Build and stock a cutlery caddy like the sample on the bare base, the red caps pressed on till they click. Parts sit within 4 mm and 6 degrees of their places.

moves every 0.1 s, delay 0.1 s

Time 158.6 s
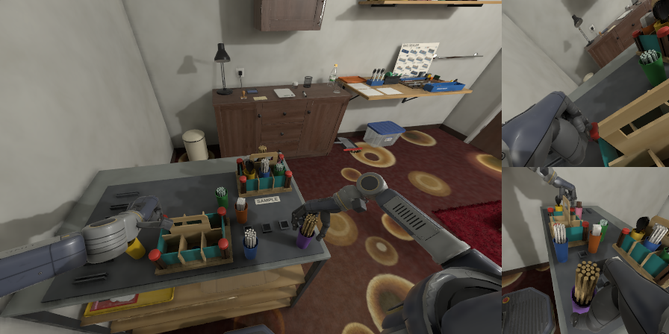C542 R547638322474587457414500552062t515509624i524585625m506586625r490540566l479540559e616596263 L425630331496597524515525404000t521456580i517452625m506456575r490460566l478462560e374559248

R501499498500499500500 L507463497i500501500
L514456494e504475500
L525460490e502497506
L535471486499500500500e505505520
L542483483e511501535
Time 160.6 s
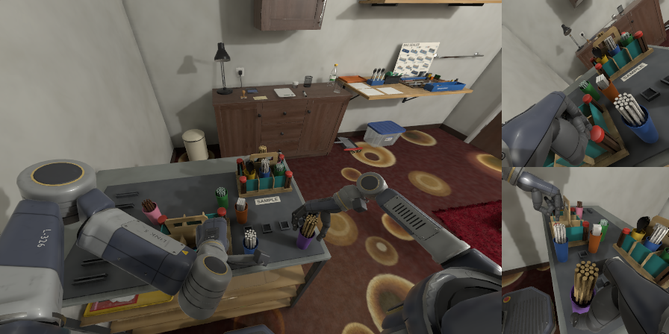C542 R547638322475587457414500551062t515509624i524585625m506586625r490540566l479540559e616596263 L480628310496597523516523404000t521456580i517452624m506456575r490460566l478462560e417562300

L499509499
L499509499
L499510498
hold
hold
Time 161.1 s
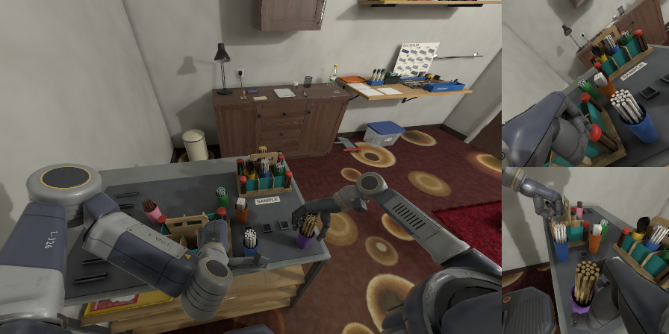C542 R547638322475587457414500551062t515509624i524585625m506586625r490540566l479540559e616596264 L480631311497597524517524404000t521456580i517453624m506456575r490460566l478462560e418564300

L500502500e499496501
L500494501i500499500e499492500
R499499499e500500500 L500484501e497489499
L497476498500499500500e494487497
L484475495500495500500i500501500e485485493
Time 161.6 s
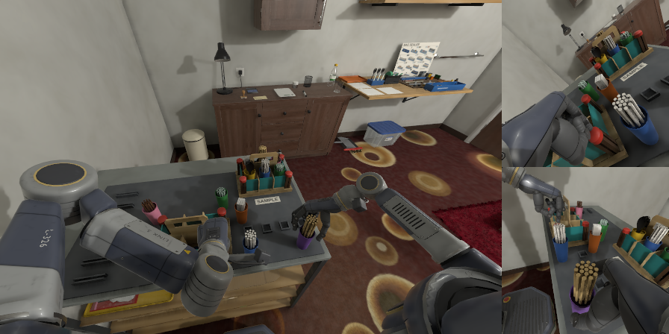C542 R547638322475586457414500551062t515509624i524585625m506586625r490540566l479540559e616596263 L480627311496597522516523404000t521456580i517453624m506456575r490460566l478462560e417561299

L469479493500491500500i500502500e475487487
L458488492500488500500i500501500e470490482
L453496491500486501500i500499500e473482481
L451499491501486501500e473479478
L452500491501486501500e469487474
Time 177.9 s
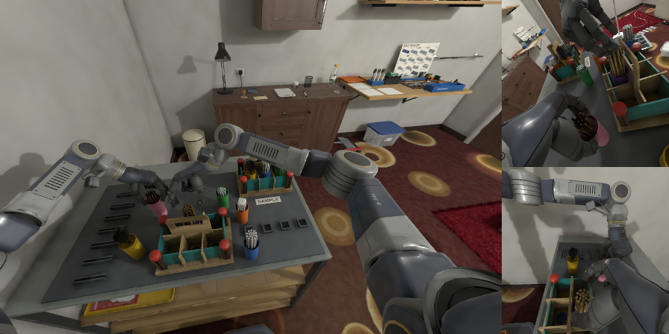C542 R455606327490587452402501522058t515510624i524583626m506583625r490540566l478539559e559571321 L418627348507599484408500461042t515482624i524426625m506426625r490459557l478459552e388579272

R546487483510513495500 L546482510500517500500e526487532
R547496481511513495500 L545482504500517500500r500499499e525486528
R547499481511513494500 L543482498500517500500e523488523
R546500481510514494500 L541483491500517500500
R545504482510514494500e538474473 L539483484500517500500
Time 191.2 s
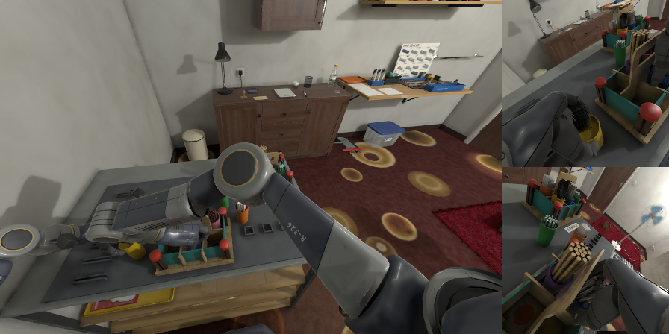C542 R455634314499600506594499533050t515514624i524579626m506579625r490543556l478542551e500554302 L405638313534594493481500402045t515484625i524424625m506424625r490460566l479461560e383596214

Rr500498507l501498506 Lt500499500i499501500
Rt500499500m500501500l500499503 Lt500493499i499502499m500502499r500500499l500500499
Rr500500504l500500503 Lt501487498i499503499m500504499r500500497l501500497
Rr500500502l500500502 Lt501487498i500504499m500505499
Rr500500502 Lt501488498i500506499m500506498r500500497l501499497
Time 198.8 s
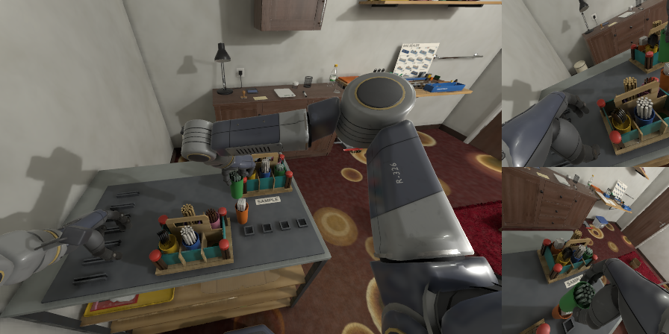C542 R491601347493600506569500572041t515517624i524574625m506574625r490542556l478542551e549532316 L421606299520597510522505403058t515490624i524417625m507417625r490460566l479461560e379567200

R505500455499505500500 L478500496500518505500
R486500455499505499500e475497499 L477500499500518506500
R470501460499504499500e459499498 L477500502499518506500
R461501465500503500500e454504497 L478500506499518505500
R460502469500503500500e452507494 L478500510500518505500
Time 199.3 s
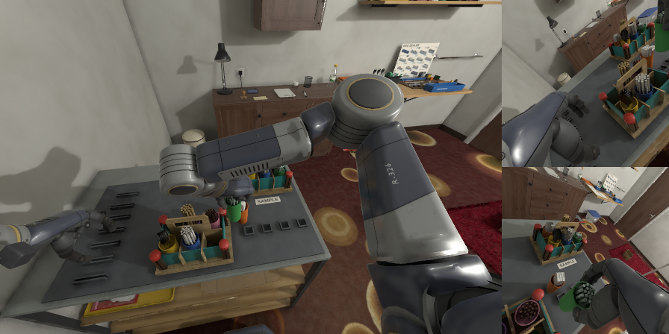C542 R486601325494600507575500566041t515517624i524574625m506574625r490543556l478542551e545533317 L408606299513599503487505401058t515490624i524417625m507417625r490460566l479461560e382569196

R466508473499503500500e457510493 L479499513500519506500
R475518479499502500500e465508492 L480499514500519506500
R485524487e475505493 L479499515500518506500
R494524494500501501500e485508497 L479499515500517505500
R500517498 L483503513500515505500
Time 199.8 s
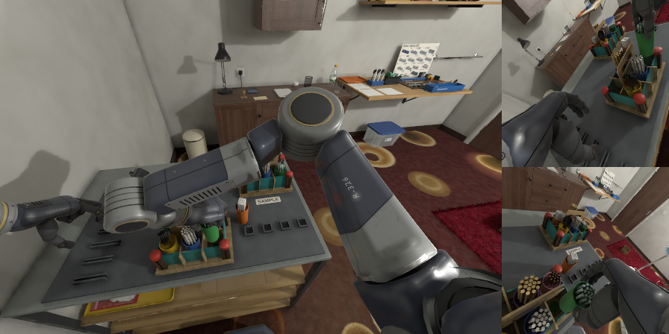C542 R472610314495600507577500563041t515517624i524574625m506574625r490543556l478542551e524537313 L395606307504600500454502411058t515490624i524417625m507417625r490460566l479461560e377571208

R502507499 L488509510500511504500
R501501499 L493509505500506502500
hold
hold
hold
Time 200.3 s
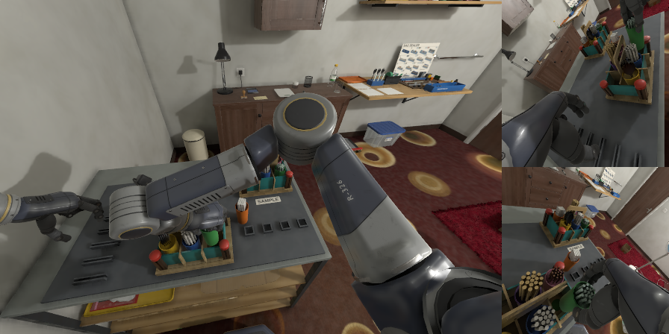C542 R472613314495600507578500563041t515517624i524574625m506574625r490543556l478542551e523539313 L390609310500600500442500419058t515490624i524417625m507417625r490460566l479461560e375573216

hold
R501506504499500499500
R500514507
R500520505499500499500
R501522502
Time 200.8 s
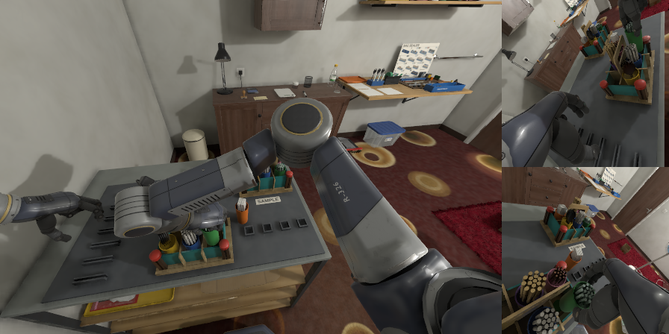C542 R471617316496600505578500563041t515517624i524574625m506574625r490543556l478542551e522541313 L390609310500600500442500418058t515490624i524417625m507417625r490460566l479461560e375573216

R502523500e495511501
R502522499
R501520499
R501517500
R501513500
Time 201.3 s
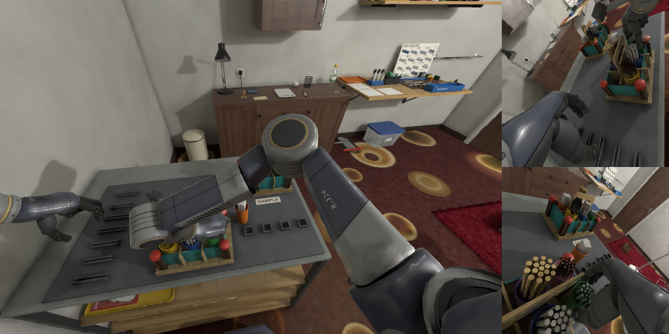C542 R471630316496600505578500563041t515517624i524574625m506574625r490543556l478542551e520548314 L390610310500600500442500418058t515490624i524417625m507417625r490460566l479461560e375573215

R501510500
R501505500
R501502499
hold
hold
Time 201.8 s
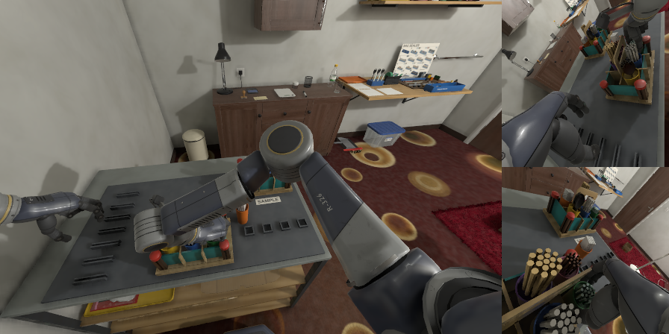C542 R471633316496600505578500563041t515518624i524574625m506574625r490543556l478542551e519551314 L390610310500600500442500418058t515490624i524417625m507417625r490460566l479461560e375573215

Rt501509499i500496500m500495499 Lt500502500i500498500m500498500
Rt500503500i500499500m500498500
Rt500499500i500501500m500501500 Li500498500
Rt500498500i500502500m500502500
Rt500497500i500503500m500503500
Rt500496500i500504500m500504500
Rt500494500i500507500m500507500r500498504l500500503
Rt500496500l500499503
Rr500498507l501498506
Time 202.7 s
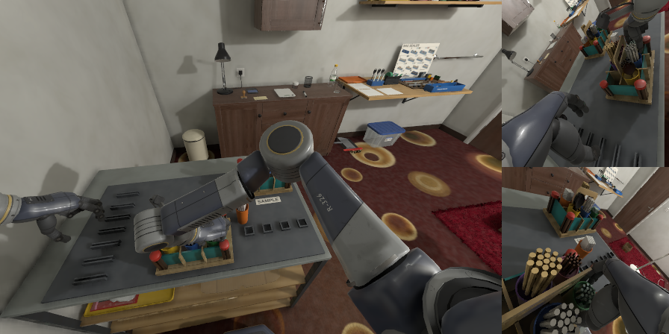C542 R471634316496600505578500563052t515512624i524579625m506580626r490543556l478542552e519551314 L390610310500600500442500418061t515491624i524415625m507415625r490460566l479461560e375573215

Rr500500504
R501497499r500500503l500500503
R501486499r500500502l500500502
R502473499500499500500r500500502l500500502e504482498
R504463500500497500500r500500502e508475498
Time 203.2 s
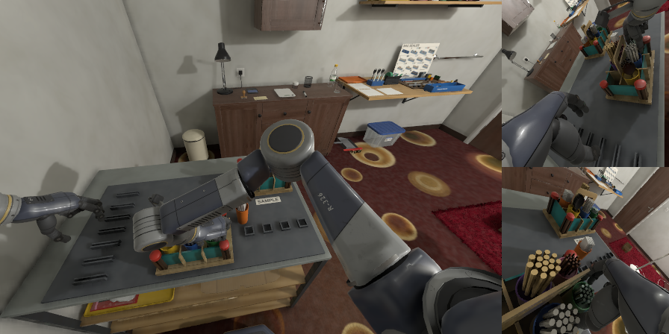C542 R471631316496600505578500563058t515510624i524583625m506583626r490541563l478540558e520550314 L390610310500600500442500418061t515491624i524415625m507415625r490460566l479461560e375573215

R506459501500495500500e514474499
R511469502500489499500r500499501l500499501e519478501
R515483503500484499500r500499501e522483502 L504500502
R517492505500482500500e525486503 L515501515
R517496505500482499500 L529503529499500499500
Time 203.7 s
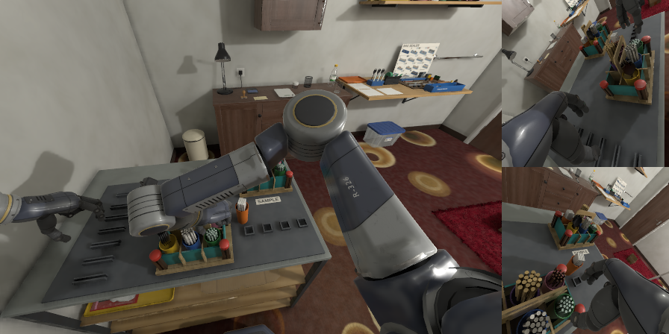C542 R475614318496600504566499575058t515510624i524583625m506583626r490540566l478539560e529537315 L390609311500600500442500418061t515491624i524415625m507415625r490460566l479461560e375572216

R517497505500482499500 L537505536499499498500
R517498505500482500500e530498505 L539506536499499498500e498497539
R517498505500482500500e533505507 L541505533499499499500e500495539
R518498504500482499500e535509507 L543505530500499499500e502496539
R517497504500482499500e536509505 L545505528500499498500e504498540
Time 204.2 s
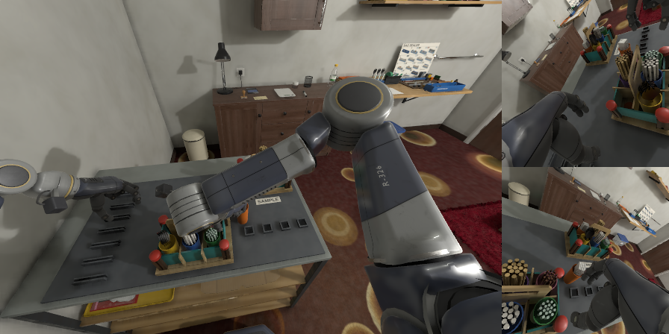C542 R484613321496600503537499593058t515510624i524583625m506583626r490540566l478539560e545534317 L409613329503600497443499418061t515491624i524415625m507415625r490460566l479461560e373571235

R517497504500482499500e537505501 L546505526499498498500e507498539
R517498504500482500500e539506499 L548505523499498498500e509498539
R517498504500482500500e541510497 L549506520500499498500e512498538
R517498504500482500500e541507494 L551506517500499498500e512499537
R517497504501482499500 L552505514499499498500e515499535
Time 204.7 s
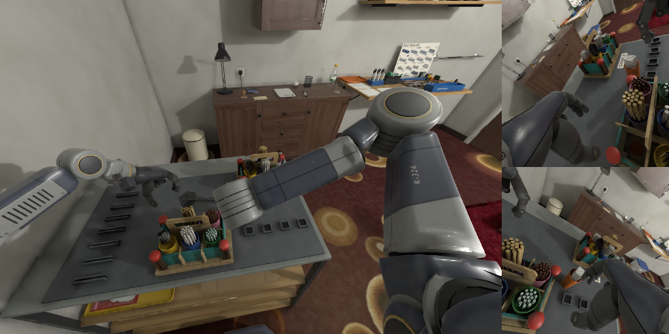C542 R493612323497600501503499600058t515510624i524583625m506583626r490540566l478539560e566538317 L434616343507600495445500417061t515491624i524415625m507415625r490460566l479461560e377569256

R517497504501482499500 L552505510499499498500e517498534
R517498504500482500500e542509485 L552506507500499498500e518499534
R517498504499482500500e543521485 L553505504500499498500e520499533
R517498504499482499500e541524483 L553505502499499498500e523499531
R517498504500482499500e537522480 L553506499499499498500e525500528
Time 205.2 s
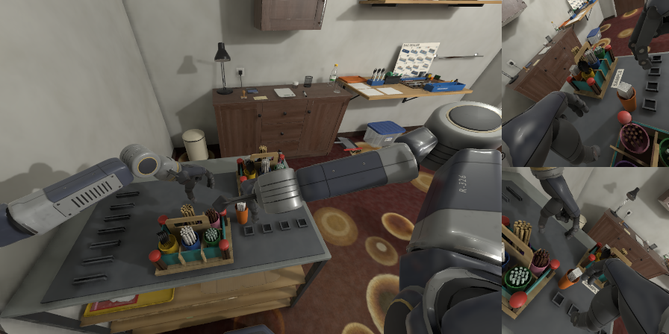C542 R501611326498600501469499595058t515510624i524583625m506583626r490540566l478539560e588542310 L463619348511599493446500416061t515491624i524415625m507415625r490460566l479461560e387568275

R516498504500482499500 L552506496499499498500e525501527
R515498504500482499500 L551505493499499498500e526502525
R516497504500481499500 L545504492500499498500e524501521
R516497504500481500500 L527502494500499499500
R515498504500482500500
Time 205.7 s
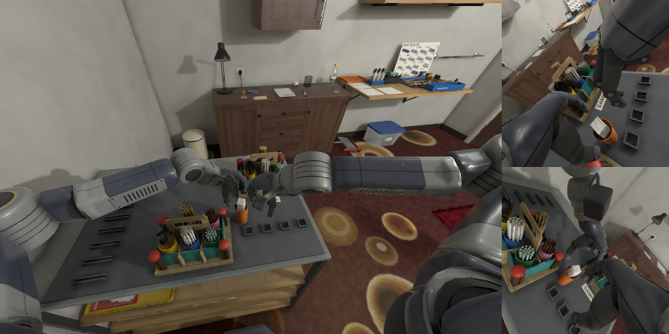C542 R510610329500600499438500579058t515510624i524583625m506583626r490540566l478539560e605548297 L490623346514599491448500415061t515491624i524415625m507415625r490460566l479461560e401568289

R514498504501483499500
R512498504501485499500
R507498501500491500500
hold
R500500499
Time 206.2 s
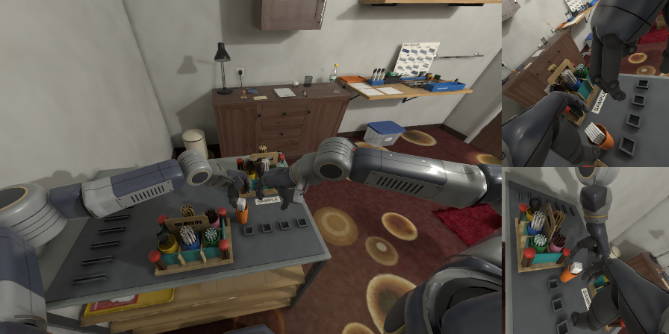C542 R517609331500600500419500559058t515510624i524583625m506583626r490540566l478539560e612552289 L493623346515599491448500414061t515491624i524415625m507415625r490460566l479461560e402568290

hold
hold
hold
R499499499
R498499498 L499500499
hold
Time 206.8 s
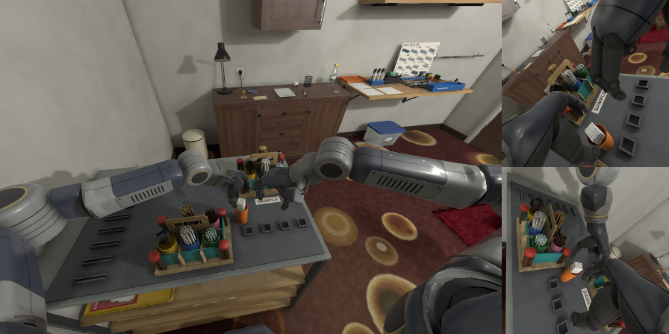C542 R517609331500600500419500559058t515510624i524583625m506583626r490540566l478539560e612553289 L493623346515599491448500414061t515491624i524415625m507415625r490460566l479461560e402568290

hold
hold
L499508498
L499518498500499499500
L499523499
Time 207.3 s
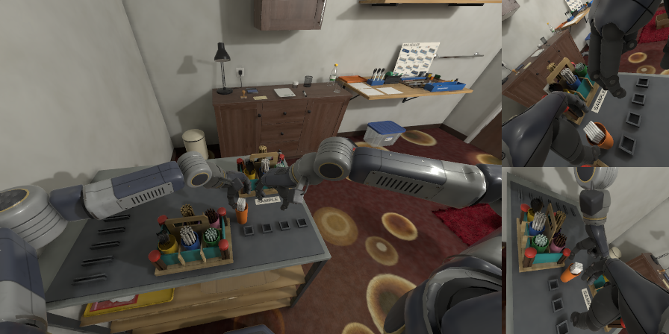C542 R517609331500600500419500559058t515510624i524583625m506583626r490540566l478539560e612552289 L492626346515599491448500414061t515491624i524415625m507415625r490460566l479461560e402569290

L499524500
L499523499e503511500
L500519498e502507500
L500510499e503505501
hold
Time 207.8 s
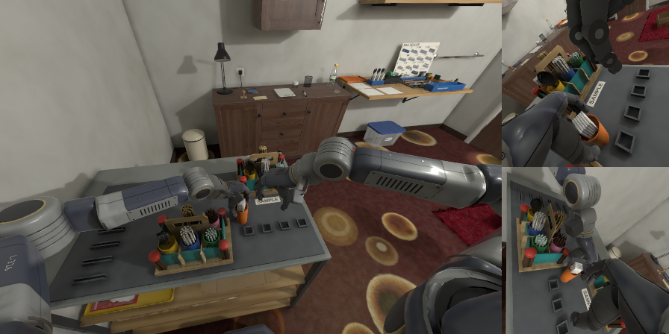C542 R517609331500600500419500559058t515510624i524583625m506583626r490540566l478539560e612552289 L492637346515598491449500414061t515491624i524415625m507415625r490460566l479461560e402575289

hold
Lt500495500i500505500m500504500
Lt500494500m500505500
Li500505500
Lt500496500i500505500m500505500
Lt500496500i500505500m500505500
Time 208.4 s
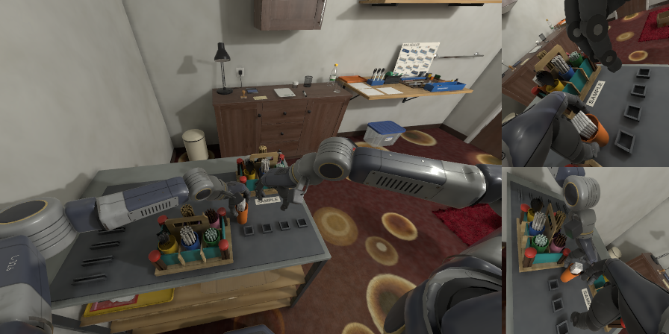C542 R517609331500600500419500559058t515510624i524583625m506583626r490540566l478539560e612553289 L492638346515598491449500414051t515486624i524420625m507420625r490460566l479461560e402576289

Lt500496500i500505500m500505500
Lt500496500i500505500m500505500
Lt500501500i500499500m500505500
Lt501496500i500501500m500501500
Lt501491499i500503499m500501499r500500498l500500498
Lt501486498i499506499m499503499r500500497
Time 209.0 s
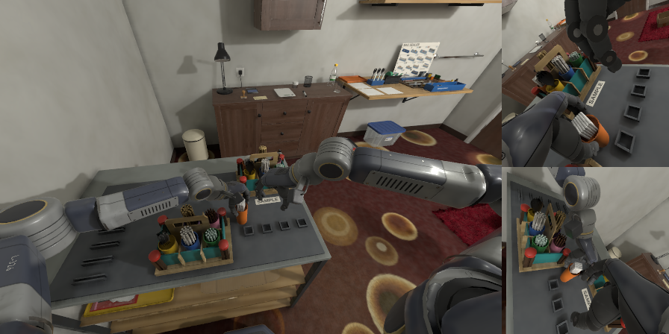C542 R517609331500600500419500559058t515510624i524583625m506583626r490540566l478539560e612553289 L492638346515598491449500414045t515485624i524424625m507426625r490460566l479461560e402576289

Lt500489498l501500497
L500498498t500489498i499507499m500507498r500500497
L499488499r500500497l501500498
L495478501m500506499l500500498
L484474508r500500497l500500498
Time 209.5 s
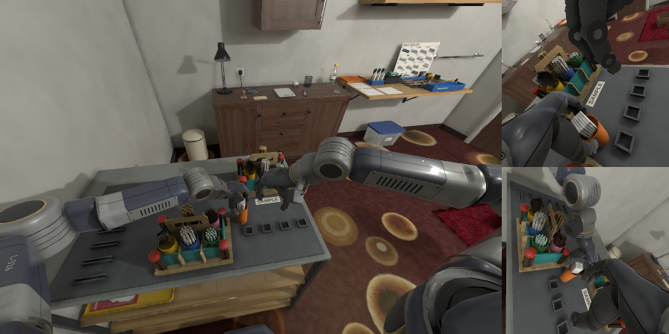C542 R517609331500600500419500559058t515510624i524583625m506583626r490540566l478539560e612553289 L492636346515598491449500414041t515482624i523426625m506426625r490460562l479461556e402575289

L472475515
L463479520r500499497l500499498e488491491
L459483522e488495490
R499500499 L458486521e489499490
L458486518r500499498l500499498e490501490
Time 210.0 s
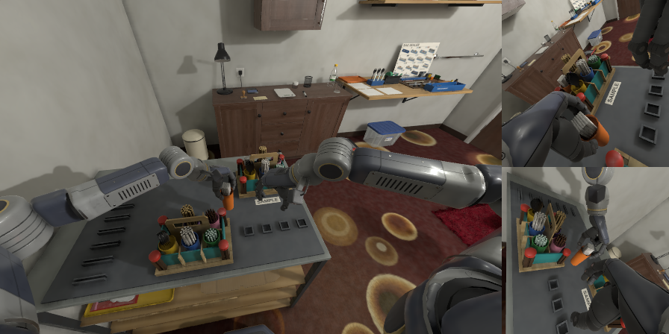C542 R517609331500600500419500559058t515510624i524583625m506583626r490540566l478539560e612553289 L477624355515598491449500414040t515481624i523426625m506426625r490459558l479460553e396571285

L456483510e488498488
L455482501e485497484
L458481487r499499499e481496478
L463482475500501500500e478496471
L470484466e478496467
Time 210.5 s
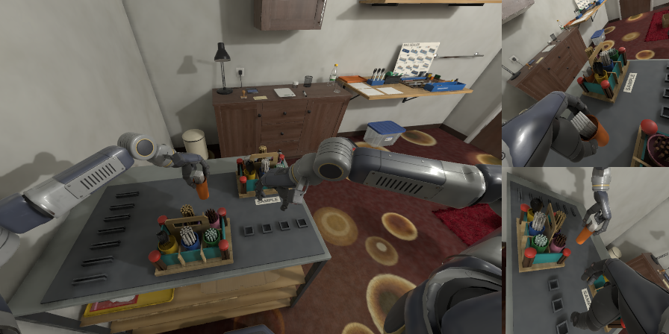C542 R517609331500600500419500559058t515510624i524583625m506583626r490540566l478539560e612553289 L453615358516598491449501414040t515481624i523426625m506426625r490458556l478459551e387569275

L475485460e480496465
L478486457e481497461
L480487457e484496461
L483495460
L486504466
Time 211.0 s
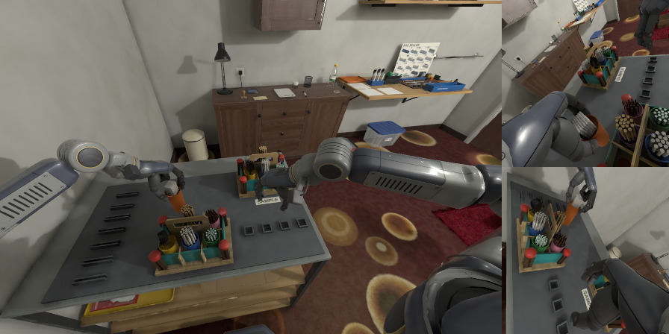C542 R517609331500600500419500559058t515510624i524583625m506583626r490540566l478539560e612553290 L439607337515598492448501414040t515481624i523426625m506426625r490458556l478459551e376567254

L491513480
L497518493
L501512499t499490499r500499500
hold
L501500499
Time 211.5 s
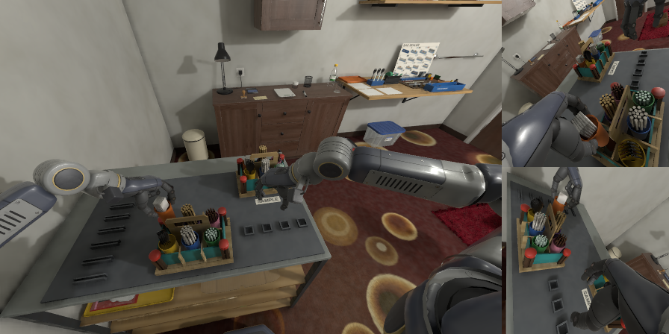C542 R517609331500600500419500559058t515510624i524583625m506583626r490540566l478539560e612552290 L435613328516598491448501414040t515481624i523426625m506426625r490458556l478459551e374572244

hold
hold
L500499499
L501503497500500501500
L502510494
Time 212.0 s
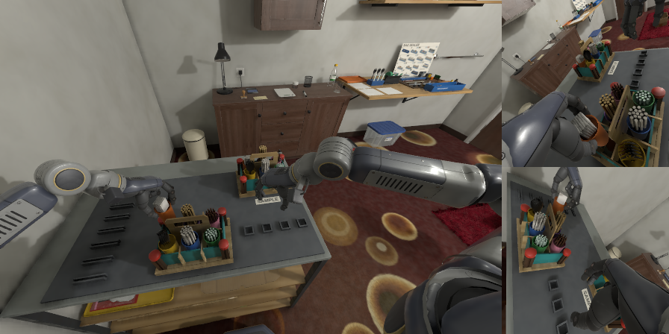C542 R517609331500600500419500559058t515510624i524583625m506583626r490540566l478539560e612552290 L435613328515598491448500414040t514482624i523426625m506426625r490457556l478459551e374572244

L502516492500500501500e500505495
L501520495e501506498
L500523497
L500524498t501489498m500505498
L500521498
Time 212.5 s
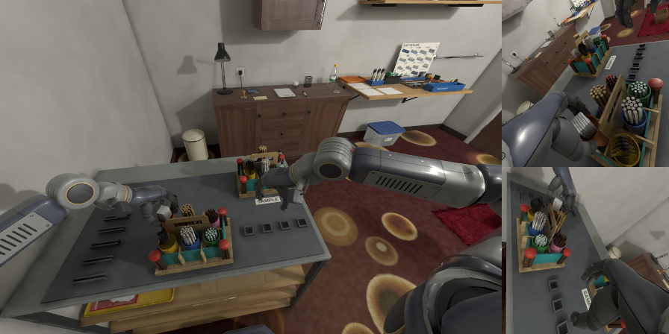C542 R517609331500600500419500559058t515510624i524583625m506583626r490540566l478539560e612553290 L436622326514599491448500414040t514482624i523426625m506426625r490457556l478459551e374575242

L501518498
L501516498
L500512499
L500508499e501501502
hold
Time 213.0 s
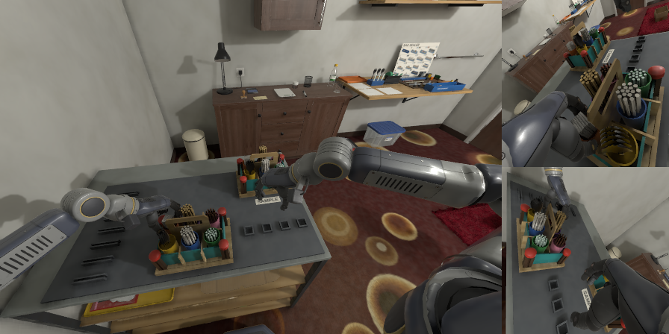C542 R517609331500600500419500559058t515510624i524583625m506583626r490540566l478539560e612553290 L436632326514599491448500414040t514481624i523426625m506426625r490457556l478459551e375581241

hold
hold
Lt501495500i500502500m500503500
Lt500501500i500501500m500501500
Lt500502500i500498500m500498500
Lt500502500i500497500m500497500
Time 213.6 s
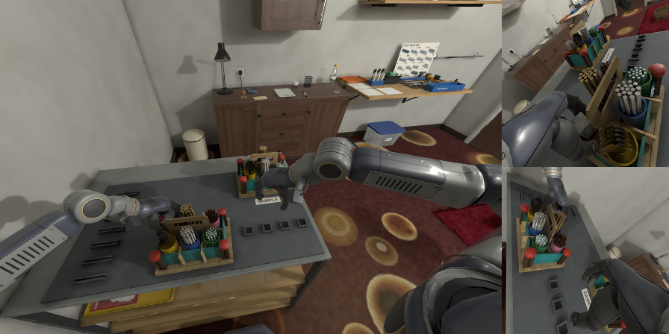C542 R517609331500600500419500559058t515510624i524583625m506583626r490540566l478539560e612553290 L436633326514599491448500414042t514483624i523426625m506426625r490457556l478459551e375581241

Lt500503500i500496500m500496500
Lt500506500i500493500m500493500r500501502l500501501
Lt501506500r500502504l500501504
Lt501504500i500495500m500495500r500501503l500501503
Lr500501506l501501505
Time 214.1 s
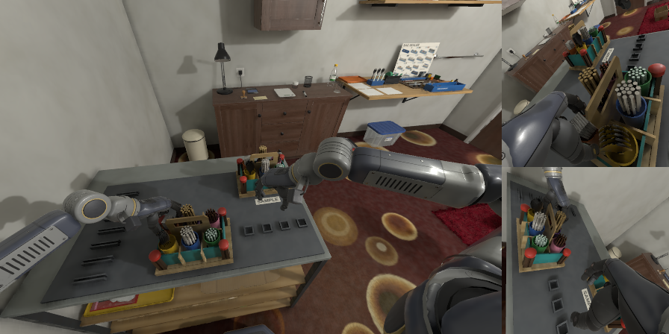C542 R517609331500600500419500559058t515510624i524583625m506583626r490540566l478539560e612553290 L436633325514599491448500414056t514489624i523418625m506418625r490459559l478460553e375581241

Ll501501504
L500494499r500501505l501501504
L500483499r500500502
L498471499r500500502l500500502
L495462498
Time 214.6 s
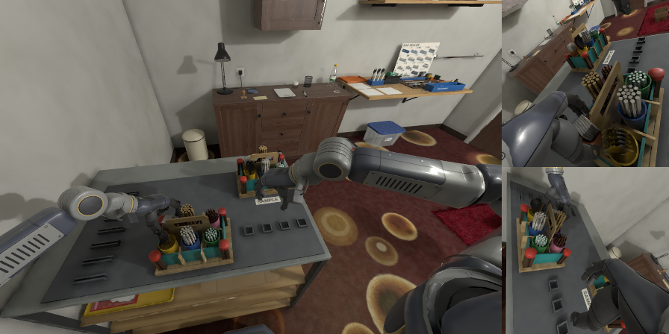C542 R517609331500600500419500559058t515510624i524583625m506583626r490540566l478539560e612553290 L435628325514599491448500414058t514490624i523417625m506417625r490460565l479461559e375580241

L487458497e496478497
L479459495e496479492
L472463494e497484489
L468467494e498488489
L470472495
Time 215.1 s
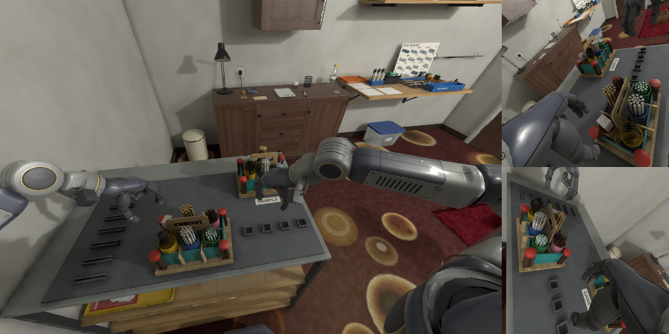C542 R517609331500600500419500559058t515510624i524583625m506583626r490540566l478539560e612553290 L425607324514599491448500414059t514490624i523417625m506417625r490459566l478461560e373570237

L477478495
L486486497
hold
L499499499
hold
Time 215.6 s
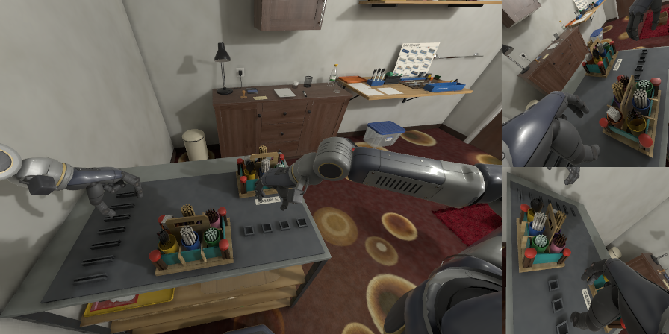C542 R517609331500600500419500559058t515510624i524583625m506583626r490540566l478539560e612553290 L416599322514599491448500414059t514490624i523417625m506417625r490459566l478461560e372567233

hold
R486502499499500501500e490497513 L501499499
R470505500498501502500
R458508500497502502500
R452509500496503503500e464504537
R450509500496503503500e458506536 L500500499
